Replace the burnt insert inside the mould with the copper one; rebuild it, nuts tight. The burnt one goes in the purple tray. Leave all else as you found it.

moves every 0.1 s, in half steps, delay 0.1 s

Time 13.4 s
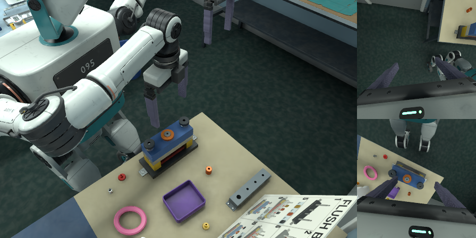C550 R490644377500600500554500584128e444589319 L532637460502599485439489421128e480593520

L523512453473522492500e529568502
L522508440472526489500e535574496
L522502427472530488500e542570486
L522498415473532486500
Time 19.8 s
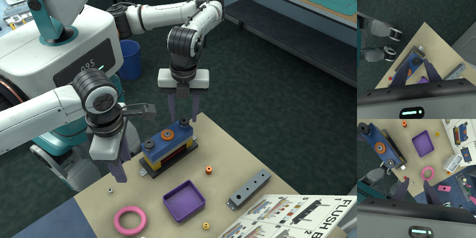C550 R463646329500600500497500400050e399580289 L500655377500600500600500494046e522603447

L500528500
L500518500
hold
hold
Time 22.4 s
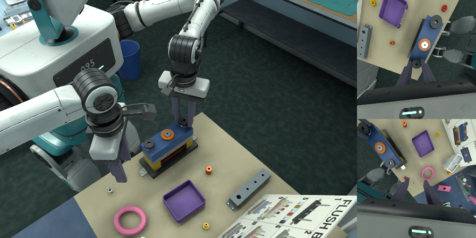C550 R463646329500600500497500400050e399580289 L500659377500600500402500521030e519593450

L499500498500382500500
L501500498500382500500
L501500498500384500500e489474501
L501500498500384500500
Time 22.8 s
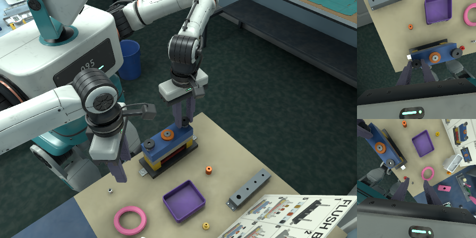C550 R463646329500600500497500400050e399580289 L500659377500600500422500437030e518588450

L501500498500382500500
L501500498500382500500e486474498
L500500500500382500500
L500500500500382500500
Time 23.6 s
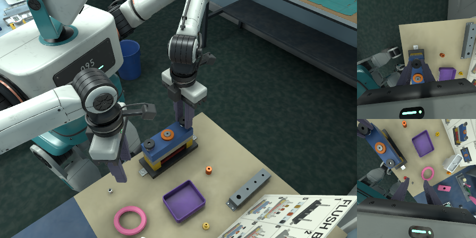C550 R463646329500600500497500400050e399580289 L500659377500600500575500434030e512577450

L500500500500496500500
hold
hold
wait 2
L500500500500550500500
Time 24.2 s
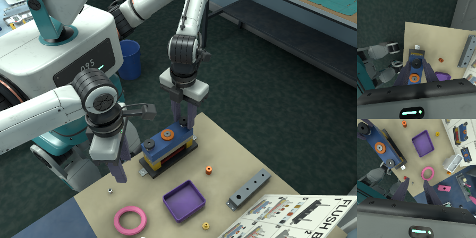C550 R463646329500600500497500400050e399580288 L500659377500600500582500443040e511576449

L500500500500600500500e512522502
L502502501500616500500
L500500500500618500500
L500500500500618500500e513524500
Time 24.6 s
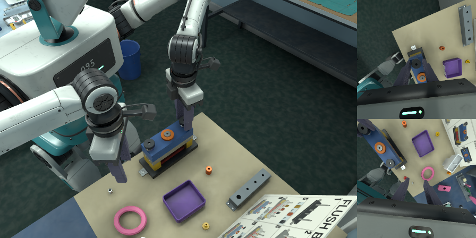C550 R463646329500600500497500400050e399580289 L500659377500600500537500407040e514580450

L500500500500618500500
L500500500500618500500
L500500500500618500500e511522499
L500500500501618498500
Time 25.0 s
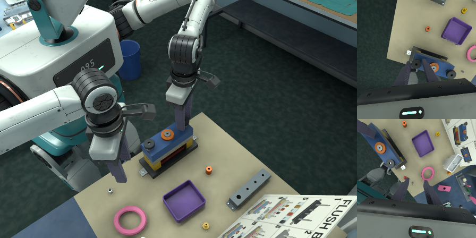C550 R463646329500600500497500400050e399580289 L500659377500600500450500413040e517586450

L500500500501618498500
L500502500500618500500e507520498
L502500501500618500500
L500500500501618498500
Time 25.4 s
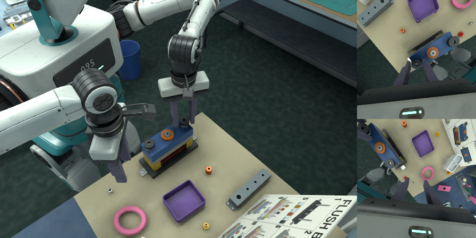C550 R463646329500600500497500400050e399580289 L500659377500600500401500484040e519591450

L500500500501618498500e506518495
L500500500500618500500
L500500500500616500500e505516497
L500502500500616500500
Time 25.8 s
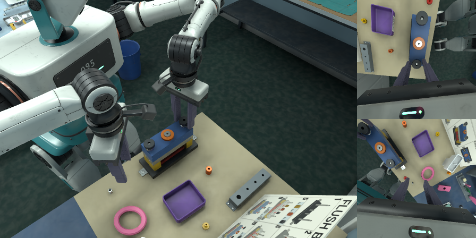C550 R463646329500600500497500400050e399580289 L500659377500600500426500567040e520596449

L500500500500618500500
L500500500500618500500e503514497
L500500500500618500500
L500500500501618498500
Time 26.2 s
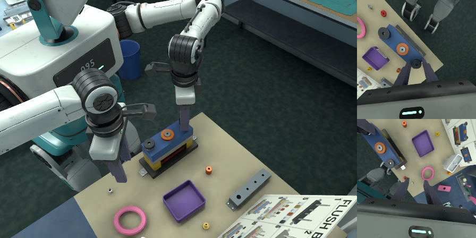C550 R463646329500600500497500400050e399580289 L500659377500600500505500600040e521599449

L500502500500610500481e504514501
L500500500500572500500
L500500500500530500500
L498500499500508500500
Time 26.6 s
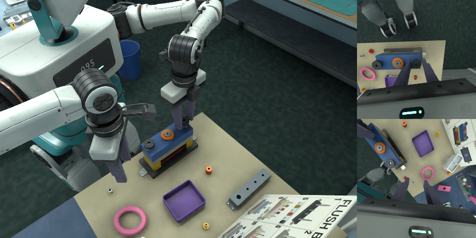C550 R463646329500600500497500400050e399580289 L500659377500600500571500570040e522602448

hold
hold
hold
hold
L500500500498450499500
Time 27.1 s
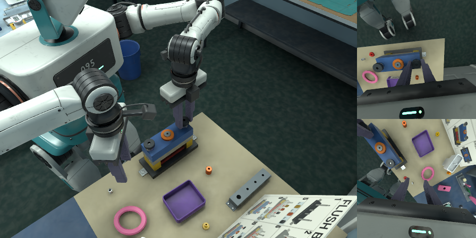C550 R463646329500600500497500400050e399580289 L500659377500600500574500567031e522602448

L500500500498400499500
L500500500500384500500e497484503
L498500499499382502500
L498500499499380502500e496480507
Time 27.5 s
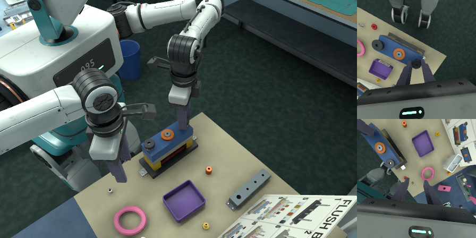C550 R463646329500600500497500400050e399580289 L500659377500600500514500599031e521600448

L498500499500382500500
L500500500500382500500
L500500500500380500500e494480505
L500500500500380500500
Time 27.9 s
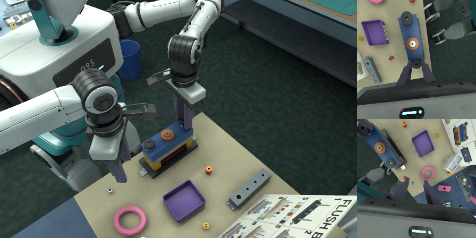C550 R463646329500600500497500400050e399580289 L500659377500600500431500572031e520597449

L498500499500382500500
L498500499500382500500e493478502
L498500499500382500500
L500500500500380500500e491476503
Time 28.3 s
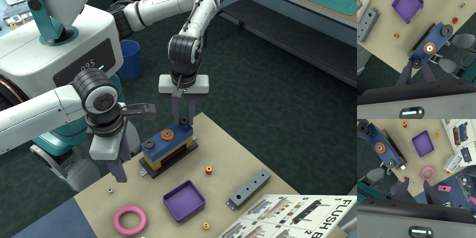C550 R463646329500600500497500400050e399580289 L500659377500600500400500491031e519592449

L500500500500380500500
L500500500500382500500
L500500500500382500500e489474501
L500500500500380500500
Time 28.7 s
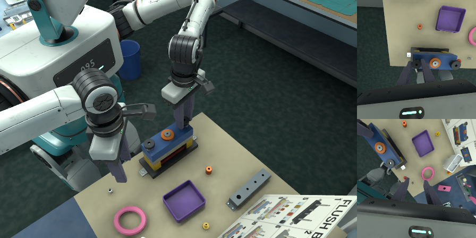C550 R463646329500600500497500400050e399580289 L500659377500600500445500417031e517587450

L500500500500380500500
L500500500500382500500e485472500
L500500500500382500500
L500500500500382500500
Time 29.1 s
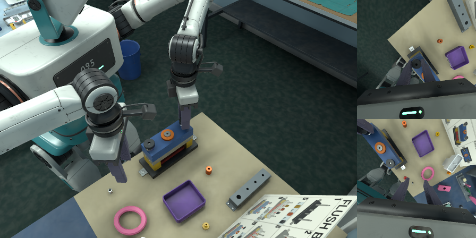C550 R463646329500600500497500400050e399580289 L500659377500600500531500405031e514581450

L500500500500390500510e482470497
L500500500500430500509
hold
L500500500500496500500
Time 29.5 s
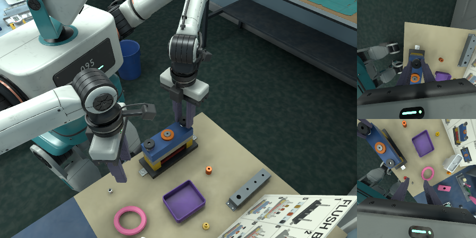C550 R463646329500600500497500400050e399580289 L500659377500600500582500443033e511576450

hold
hold
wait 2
L500500500500550500500
L500500500500600500500
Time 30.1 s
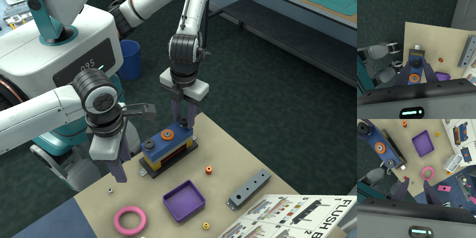C550 R463646329500600500497500400050e399580288 L500659377500600500582500443040e511576450

L500500500500616500500e515528500
L500500500500618500500
L500500500500618500500
L500500500500618500500e511522497
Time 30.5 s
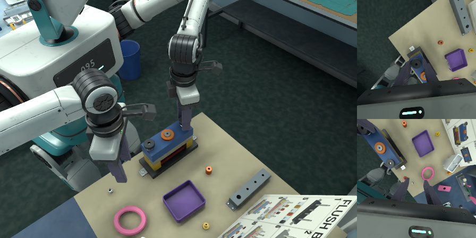C550 R463646329500600500497500400050e399580289 L500659377500600500504500400040e516584450

L500500500501618498500
L500500500501618498500
L500502500500618500500e509522498
L502500501500618500500
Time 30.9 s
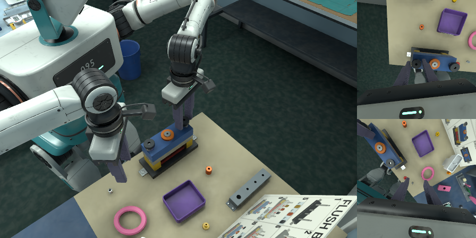C550 R463646329500600500497500400050e399580289 L500659377500600500433500426040e517588450

L500500500500618500500
L500500500500618500500e507520496
L500500500501618498500
L500500500501618498500
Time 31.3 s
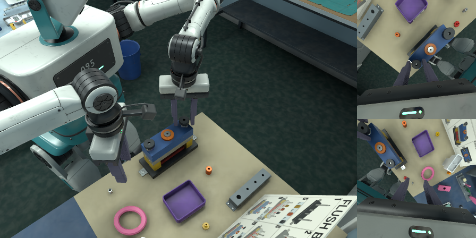C550 R463646329500600500497500400050e399580289 L500659377500600500400500506040e519592450

L500502500500618500500e505518497
L500500500500618500500
L500498500500618500500
L500500500500618500500e505518497
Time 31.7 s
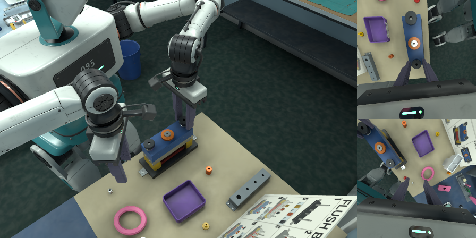C550 R463646329500600500497500400050e399580289 L500659377500600500442500582040e520597449

L500502500500618500500
L500500500501618498500e503512497
L500500500500618500500
L498500499500610500482
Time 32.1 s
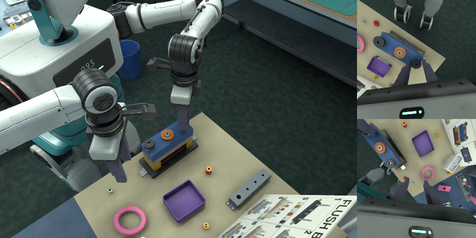C550 R463646329500600500497500400050e399580289 L500659377500600500527500596040e521600448

L500502500500572500500e502508501
L500500500498530499500
hold
L500500500500500500500
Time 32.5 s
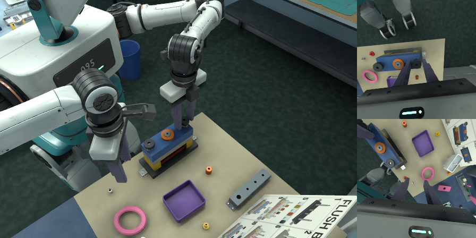C550 R463646329500600500497500400050e399580289 L500659377500600500574500567040e522602448

hold
hold
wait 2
L501500498500450500500
L501500498500400500500
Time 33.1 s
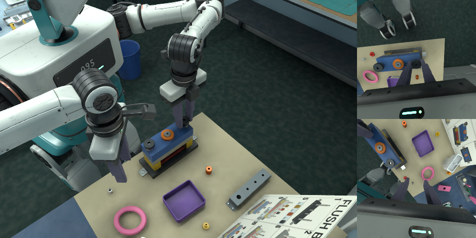C550 R463646329500600500497500400050e399580289 L500659377500600500574500567030e522602448

L501500498500384500500e496480505
L500500500500382500500
L500500500500380500500
L500500500500380500500e495482503
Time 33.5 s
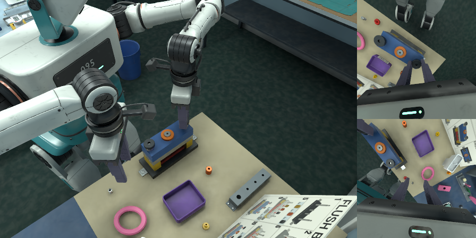C550 R463646329500600500497500400050e399580289 L500659377500600500502500600030e521599449

L500500500500382500500
L500500500500382500500e494478505
L500500500500380500500
L500500500500380500500
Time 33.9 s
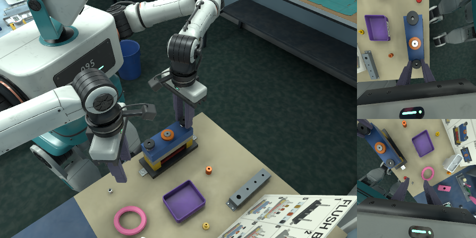C550 R463646329500600500497500400050e399580289 L500659377500600500423500564030e520595449

L500500500500382500500e493478504
L500500500500382500500
L500500500500382500500
L500500500500380500500e491476503
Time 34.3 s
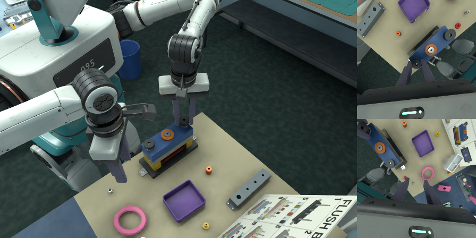C550 R463646329500600500497500400050e399580289 L500659377500600500402500480030e519591449

L498500499500380500500
L498500499500382500500
L498500499500382500500e489474503
L498500499500382500500
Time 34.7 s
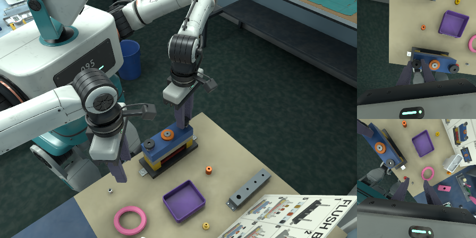C550 R463646329500600500497500400050e399580289 L500659377500600500455500411030e517586450

L498500499500382500500
L498500499500380500500e485472502
L498500499500380500500
L498500499500390500510e484470499
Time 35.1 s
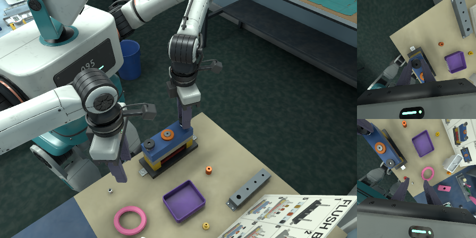C550 R463646329500600500497500400050e399580289 L500659377500600500552500415030e513579450

L498500499500432500500
L498500499500476500500
hold
hold
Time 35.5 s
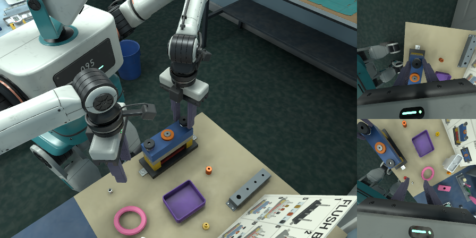C550 R463646329500600500497500400050e399580289 L500659377500600500582501443040e511576449

hold
hold
L500500500500550500500
L500500500500598500500
L502502501500616500500e516526503
